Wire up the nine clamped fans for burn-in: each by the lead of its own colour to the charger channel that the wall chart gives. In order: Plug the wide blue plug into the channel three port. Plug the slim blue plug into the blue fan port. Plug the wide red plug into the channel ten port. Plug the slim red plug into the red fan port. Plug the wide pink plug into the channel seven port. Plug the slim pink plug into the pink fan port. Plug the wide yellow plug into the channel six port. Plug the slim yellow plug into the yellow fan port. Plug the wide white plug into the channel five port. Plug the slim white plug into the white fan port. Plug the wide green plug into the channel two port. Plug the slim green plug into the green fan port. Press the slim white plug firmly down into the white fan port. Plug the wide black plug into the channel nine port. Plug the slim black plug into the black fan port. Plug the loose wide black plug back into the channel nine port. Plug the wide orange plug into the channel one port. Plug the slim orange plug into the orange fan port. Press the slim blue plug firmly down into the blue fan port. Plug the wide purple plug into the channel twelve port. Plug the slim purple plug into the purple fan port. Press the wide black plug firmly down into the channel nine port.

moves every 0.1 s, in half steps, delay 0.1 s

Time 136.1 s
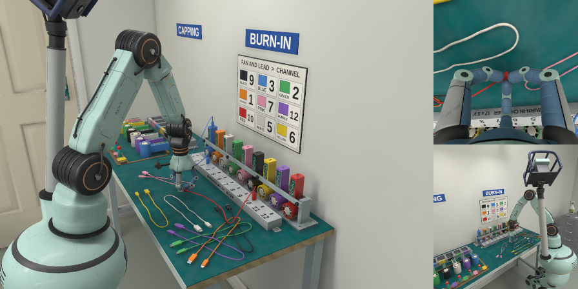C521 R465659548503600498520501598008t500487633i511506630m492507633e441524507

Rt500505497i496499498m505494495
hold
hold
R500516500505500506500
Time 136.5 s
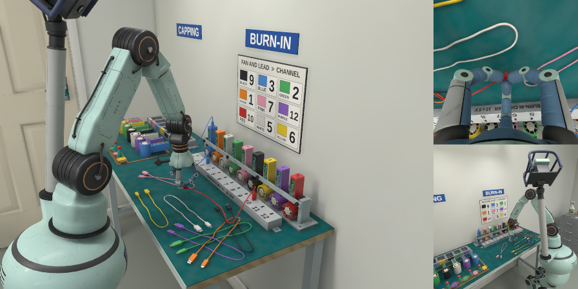C521 R465657548503600498520502598008t500487633i511506630m492507633e440523506

R501534499511500512500
R503540497508500509500
R501536499t500504498i498500499m503495497
R499522501t500501499i499500500m501498499
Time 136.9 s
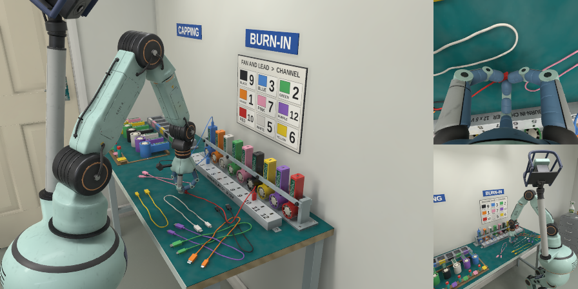C521 R465663548497600503520498598008t500487633i510507630m492507633e444526508

Rt500499500i501501500m499501500
Rt500497500i503501500m497502500
Rt500495500i504502500m496502500
Ri502501501m495502500
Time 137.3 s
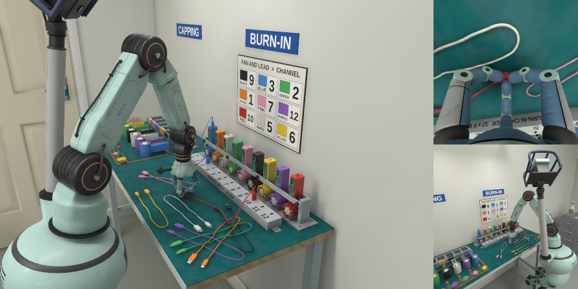C521 R465666548497600503519498598010t500486633i511507630m491507633e445527509

Ri502500502m496501500
Ri501500502
Ri501500501
Rm499500500
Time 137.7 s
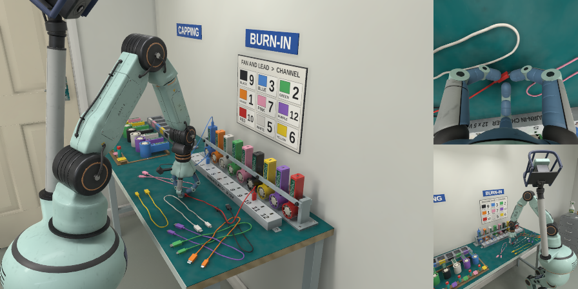C521 R465666548497600503519498598018t500482633i514508632m486509633e445527509

Ri501500500
R500490500
R500480500
R500472500
R501470499503500503500
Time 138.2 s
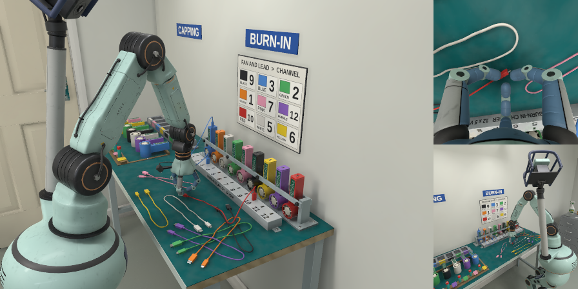C521 R465664548498600503520498598020t500482633i515508632m485509633e444526508

R510478493513500518500
R520490487524500532500
R527494488531500537500
R527496491535500538500
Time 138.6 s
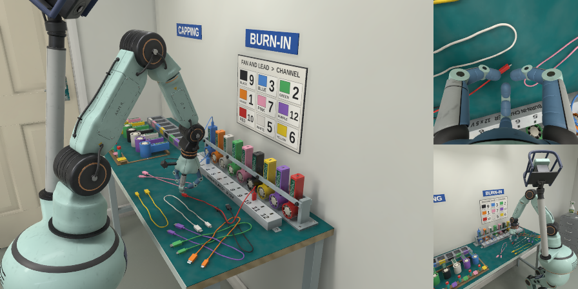C521 R467659546482597515521489597020t500482633i515508632m485509633e446524503

R523496492532500535500
R521496494527500529500
R514498495518500519500
R506500497
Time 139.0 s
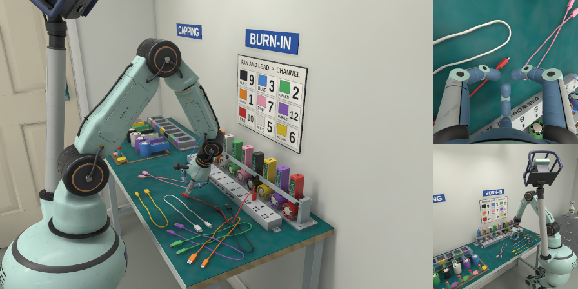C521 R471657545461585535525474593020t500482633i515509632m485509633e457529499

hold
hold
R500498500499500499500t500499500i501501500m499500500
R500490500495500491500i502501500m498501500
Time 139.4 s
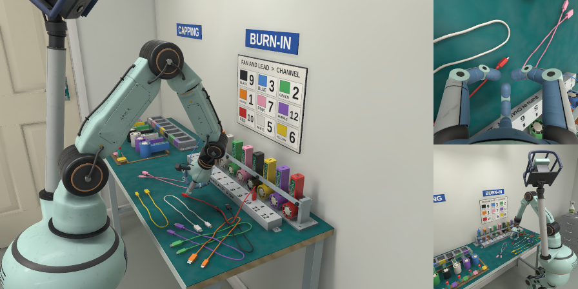C521 R472657545459584536526473593020t500482633i515509632m485509633e459531498

R499482501488500484500
R496476501478500476500t500499500
R494472503470500468500
R490476507466500463500
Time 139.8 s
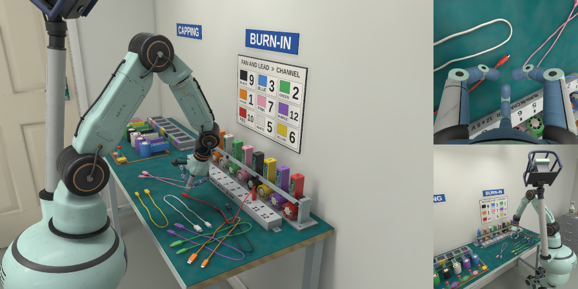C521 R472653545472593525522481596023t500481633i517509632m483510633e452526498

R487482512463500460500
R488502514469500463500
R489524515477500469500
R491534511487500482500
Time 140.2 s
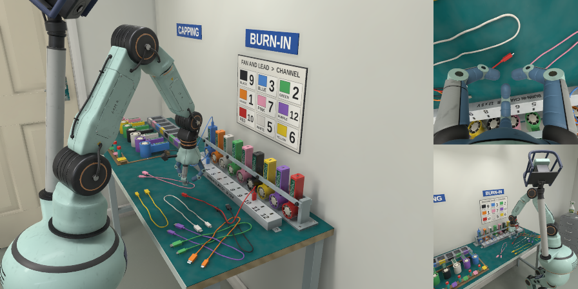C521 R470652546498600502520498598024t500480633i517510632m483510633e441521500

R493532507
R494520503
hold
R500500500
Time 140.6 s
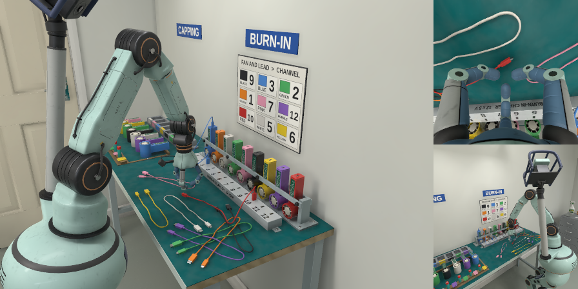C521 R468658548503600498520501598024t500480633i517510632m483510633e442524506

hold
R500502497
R493510490500494500500
R488518481500490500500
R491522476500490500500
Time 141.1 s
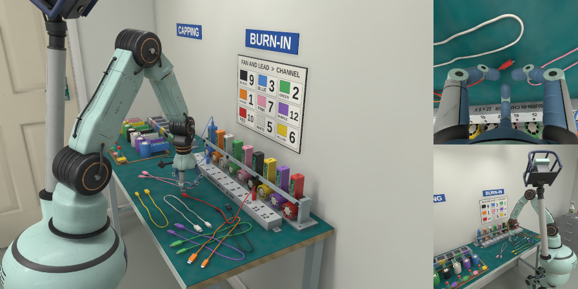C521 R467659546503600498517501599024t500480633i517510632m483510633e442524506

R495522474500494500500
R498520483
R499520493
R500514500
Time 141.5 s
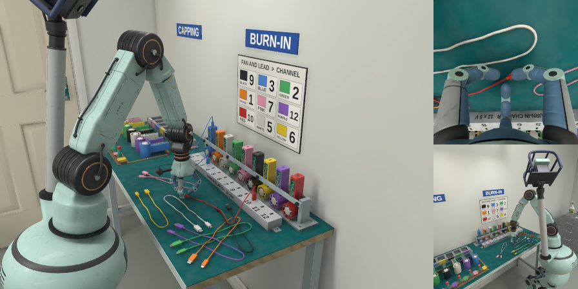C521 R466664542503600498513501599024t500480633i517510632m483510633e443525507

R501508501
R504504507
R508502512
R509500513
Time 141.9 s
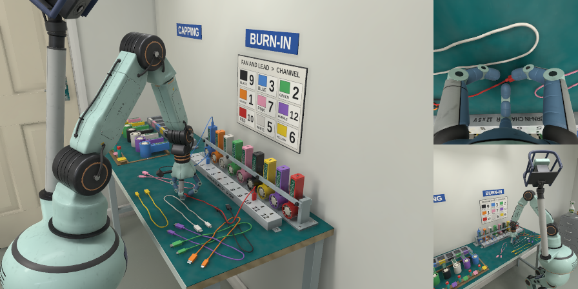C521 R467666543503600498513501599024t500480633i517509632m483510633e444526508

R508500512
R508500512
R508500512
R505500512
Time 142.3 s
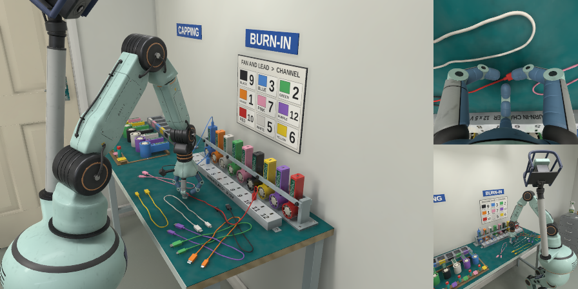C521 R469666546503600498513501599024t500480633i517509632m483510633e445527509

R504502510
R503502506
R501500504
hold
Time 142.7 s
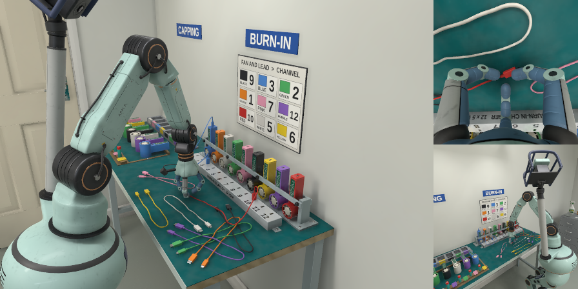C521 R470666548503600498513501599024t500480633i517509632m483510633e445528510

hold
hold
hold
hold
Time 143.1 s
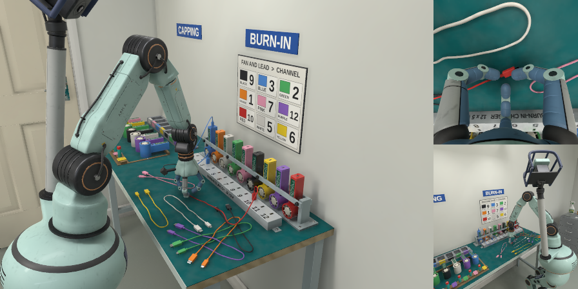C521 R470666548503600498513501599024t500480633i517509632m483510633e445528510

hold
hold
R496500498500508500500
R492500500500514500500
R490502501500510500500
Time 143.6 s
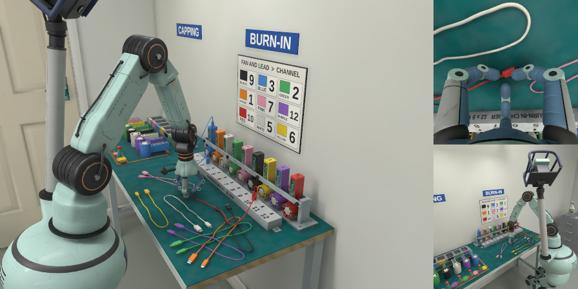C521 R470666548503600498514501599024t500480633i517509632m483510633e445528510

R490502504
R491502505
R493502507
R496504504
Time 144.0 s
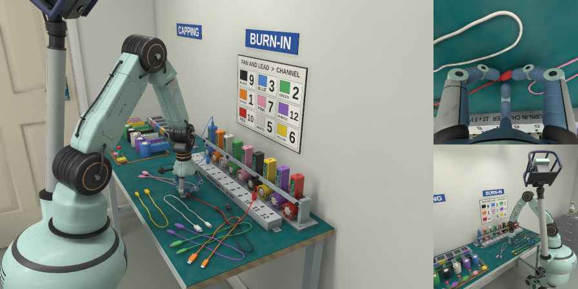C521 R467666548503600498520501598024t500480633i517509632m483510633e445528511

R499506501
hold
R501504499
R501504499
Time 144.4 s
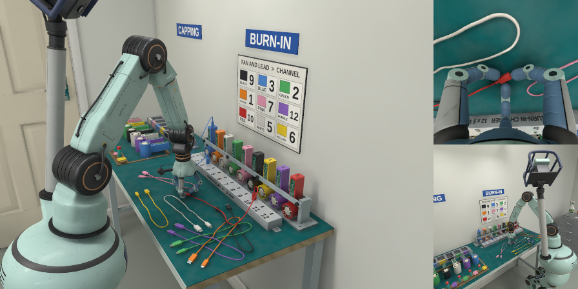C521 R467667549503600498520501598024t500480633i517509632m483510633e445529512

R501504499
hold
R500502500i499500501
hold
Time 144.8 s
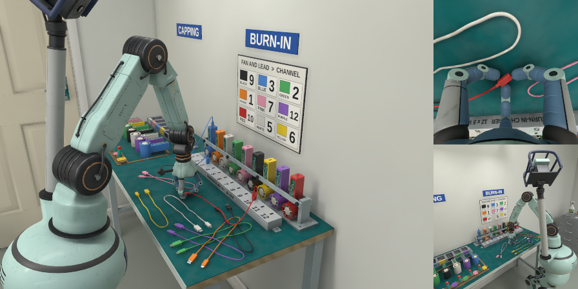C521 R467667549503600498520501598024t500480633i518510632m483510633e445529512

hold
Ri499500500
hold
hold
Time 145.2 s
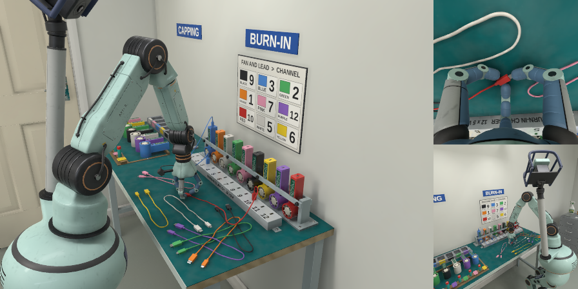C521 R467668549503600498520501598024t500480633i517510633m483510633e445529512

R500502500
R500504500
R500504500
Ri501500500
hold
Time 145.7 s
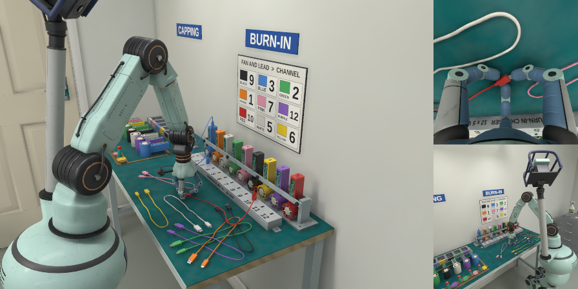C521 R467668549503600498520501598023t500480633i516510632m483510633e445530513

hold
R500488500
R500474500
R500464500
R500462500
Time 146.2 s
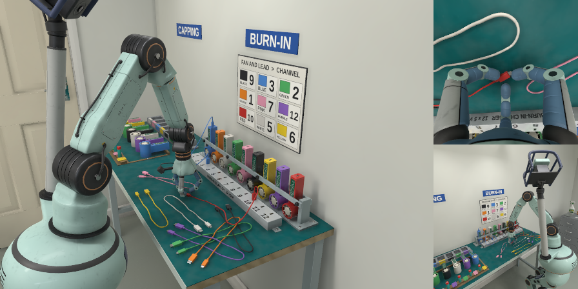C521 R467664549503600498520501598024t500480633i517510633m483510633e444528511

R500466500
R500476500
R500488500
R500496500
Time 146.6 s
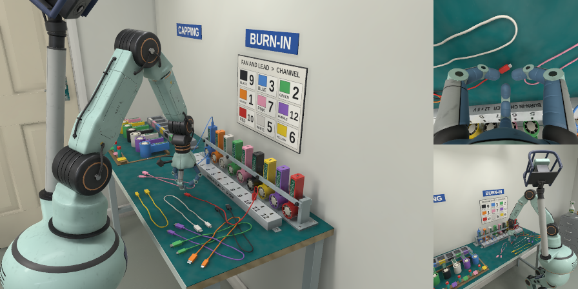C521 R467658549503600498520501598024t500480633i517510633m483510633e441524507

hold
hold
R506522497500492500500
R510542496500486500500
R509540498500490500500
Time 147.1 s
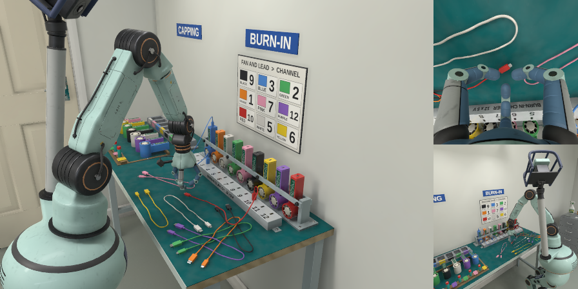C521 R467659549503600498517501598024t500480633i517510633m483510633e442525507

R503528500
R500520500
R500514500
R500508500
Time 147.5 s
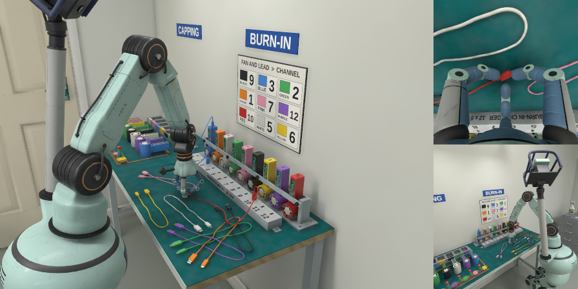C521 R468666548503600498513501599024t500480633i517510633m483510633e445529511

R500504500
hold
R501504499i500501501
hold
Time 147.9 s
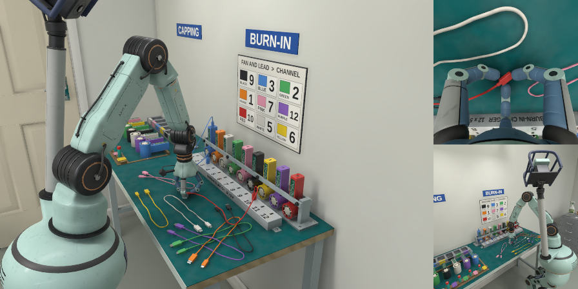C521 R468667548503600499513501599024t500480633i517509632m483510633e445529512

Ri499501502
hold
hold
hold
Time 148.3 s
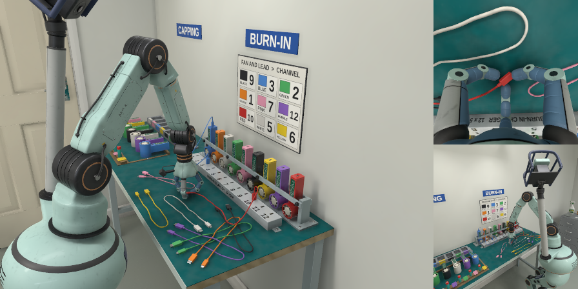C521 R468667548503600499513501599024t500480633i518510632m483510633e446529512

hold
hold
Rt500501500i500501502m501499500
Rt500505500i500501501m505497500
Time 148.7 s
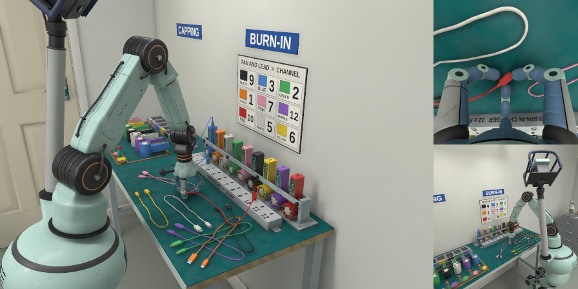C521 R468667548503600499513501599024t500480633i517510632m483510633e446529512

hold
Rt500505500i500500501m505497500
Rt500504500m505497500
Rt500500499i498499500m502499498
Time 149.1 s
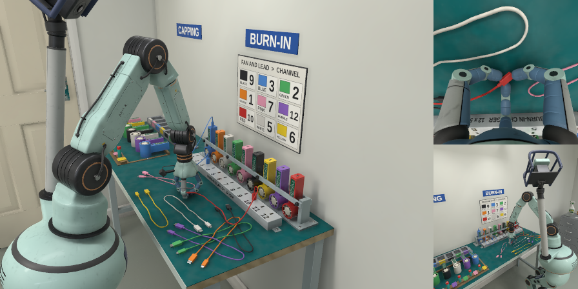C521 R468667548503600499513501599018t500485633i518510632m487507633e446529512

R500504500t500502497i495497498m505497496
Rt500504496i493496497m506496494
Rt500504497i494497497
Rt500504498i494497498
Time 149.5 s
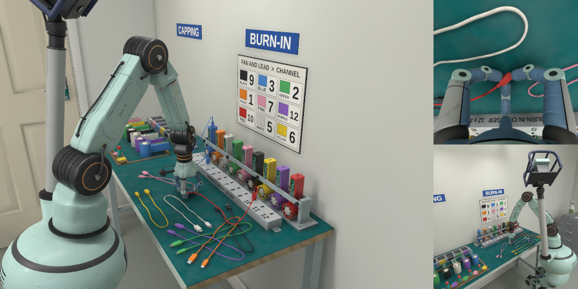C521 R468667549503600499513501599016t500485632i517509631m488507632e446529512

Rm505497497
hold
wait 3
R501498499
R501490499
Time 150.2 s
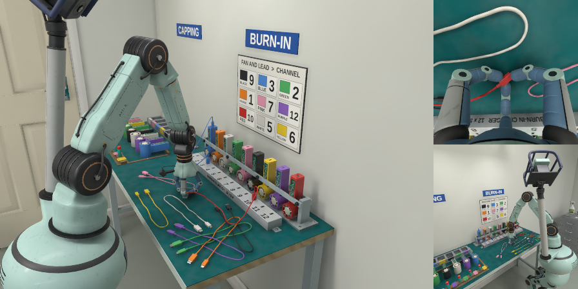C521 R468667549503600499513501599015t500485632i516509631m488507632e446529512

R501480499
R500470500t500503498i497498498
R500466500t500502499i498499499m503497498
R500466500
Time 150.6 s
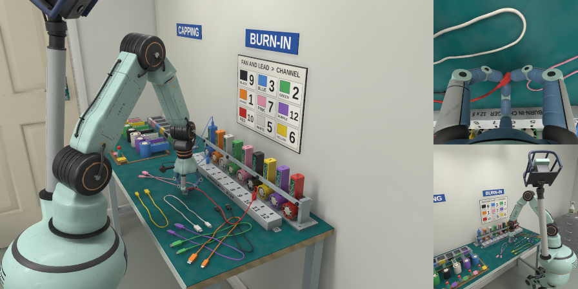C521 R469663548503600499513501599014t500486632i515509632m489507632e444527509

R500474500
hold
hold
R500498500
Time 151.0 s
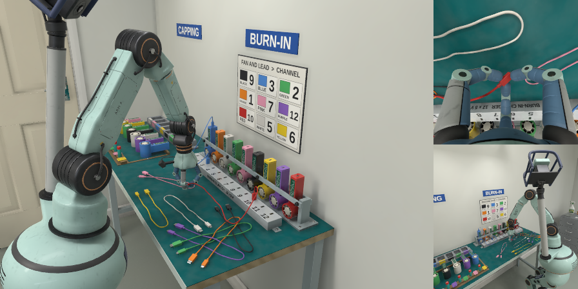C521 R468658548503600499513501599015t500485632i515509632m488507632e442524506

R500480500t500503498i497498497
R500456500499502499500m504496497
R499428499497504497500
R503410494496506496500i497498498
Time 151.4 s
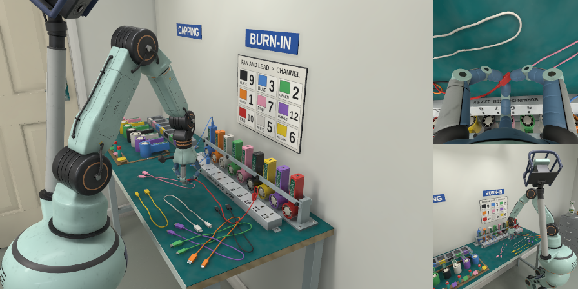C521 R468652548504600498514502599015t500485632i515509631m488507632e440522504

R515400478495508494500t500504498i496497498
R529400455493510493500i495497497m505496496
R544418430495512491500t500505497m506495496
R556440413495514491500
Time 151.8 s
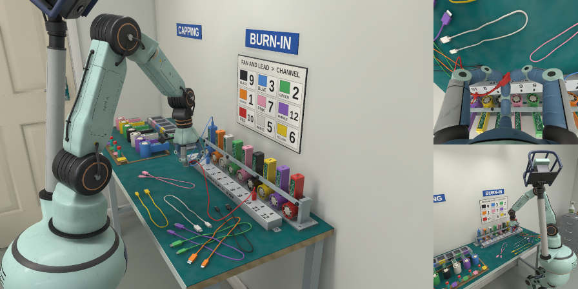C521 R473630541509599494521504598014t500485632i515508631m488506632e431514490

R564456404493514490500
R564466401492514488500
R565468397492514488500
R565468399493514487500
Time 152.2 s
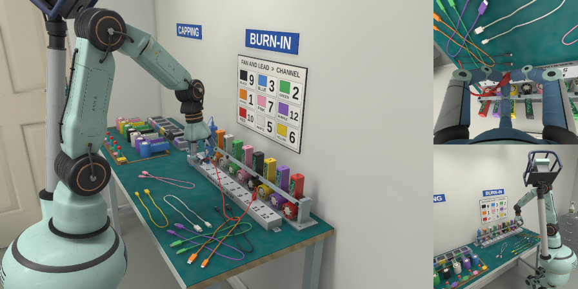C521 R486621520515598490531505595014t500486632i515508631m489506632e425509479

R573470405492516486500
R583472416492516486500
R600478438493514487500
R616484464495514486500
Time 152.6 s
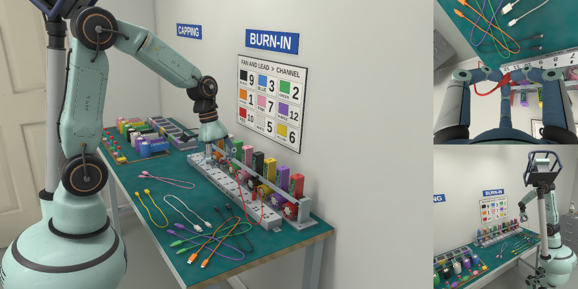C521 R503614500523596484542505591014t500486632i515508631m489506632e422509475

R622494494495514486500
R627498514495512486500
R629502525496510487500i495496496m505495496
R628504527496510487500
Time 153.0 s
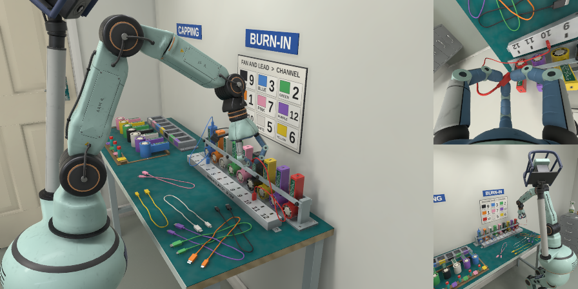C521 R529612499529593479551504586014t500486632i515508631m489506632e437513481

R625508526498510489500
R622514526499506490500
R604530524499504493500
R580544519
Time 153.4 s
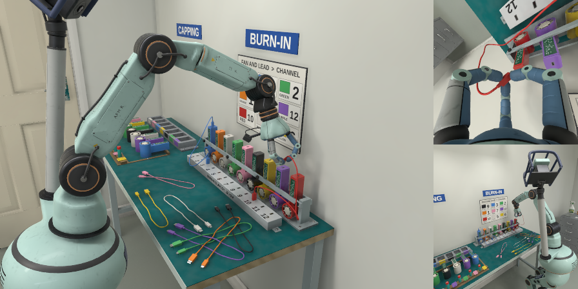C521 R552613504533591475556502583014t500485632i515508631m489506632e456525489

R549546515
R525542510
R511526506t500504498i496497497m504496497
Rt500503498i497498498m503496498
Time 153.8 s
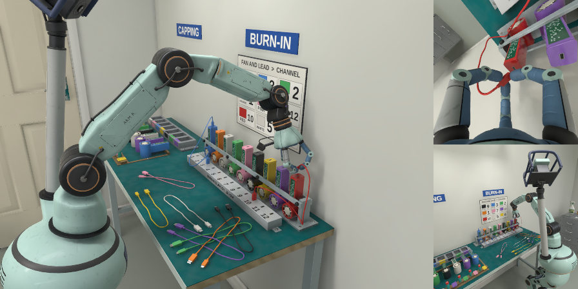C521 R564621507534591474557502582014t500485632i515508631m489506632e467535493

hold
hold
R500502500
hold
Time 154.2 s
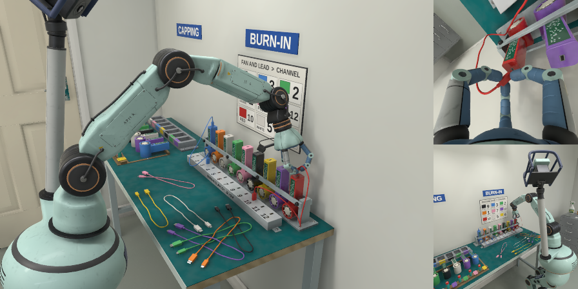C521 R565623507534590475557502582015t500485632i515508631m488506632e468536493

R501504499500498500500
R507510496501496501500
R510514496501498504500
R509512498
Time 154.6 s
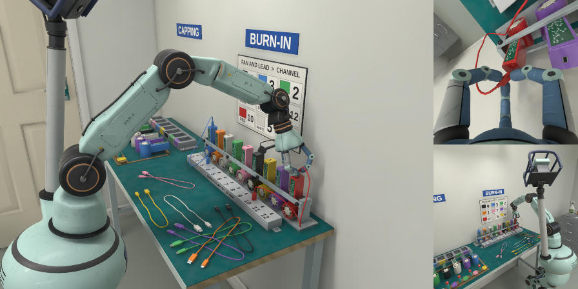C521 R565624507534591476556501583015t500485632i515508631m488506632e468536493

R504508499500500503500
R500504497497500506500i498500499
R499504499495498513500i497499499
R500502503496498520500t500504498m505497497
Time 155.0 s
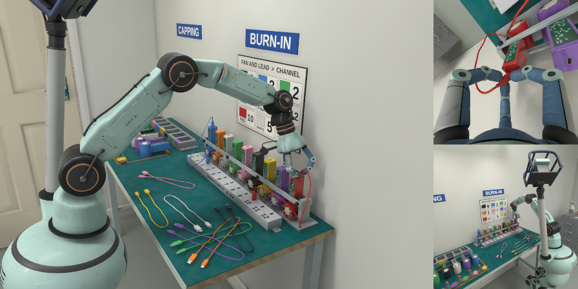C521 R566625506530592475555505583015t500485632i515509631m488505633e470539493

R498500507499500523500t500505498i496497498m506496496
R497498511502500523500m506497496
R498496513505498520500i497497498
R497496511509498516500t500505498i497499499m506495497
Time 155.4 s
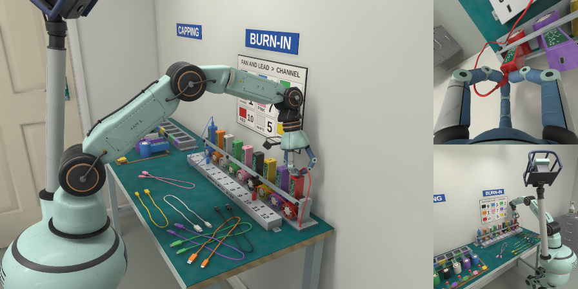C521 R565625508515596475553513584011t500486632i511506629m488506632e476545494

R495498510511500512500
R494498511511500509500
R497498508510500507500i501500500
R498500504506500503500i500499500m507494494
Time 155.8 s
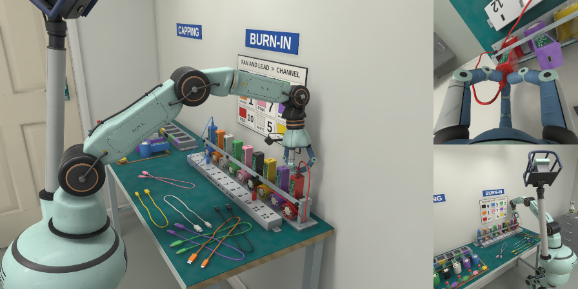C521 R564624510507598483551511585010t500486633i509506629m488507634e478549493

Rt500504497i501500501m506494495
Rm507494494
Rt500505497i499500500
Ri499500499
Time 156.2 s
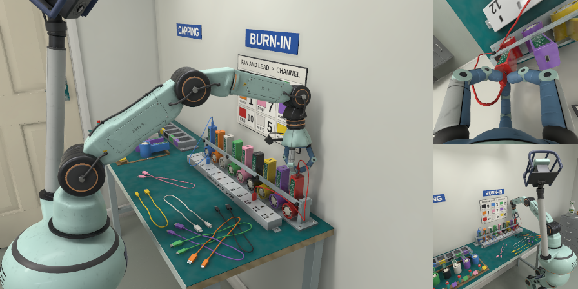C521 R564624510507598484551510585011t500486633i510506629m488507634e479549493

hold
Rt500507496i497498498m510492492
R501502501t500509495i496497497m512491490
R501504501500498500500
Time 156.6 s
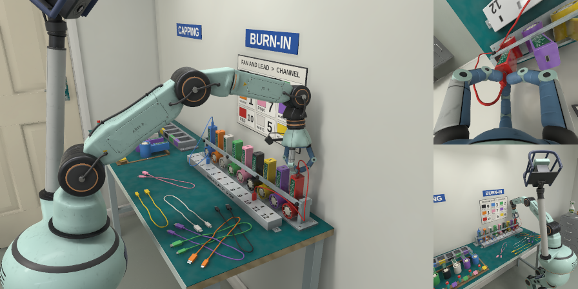C521 R564624510507598484551510585009t500486633i508505628m488507633e479549493

R500504503500492500500m511490490
R499504501
R496506501500500500500
R496506501501508501500
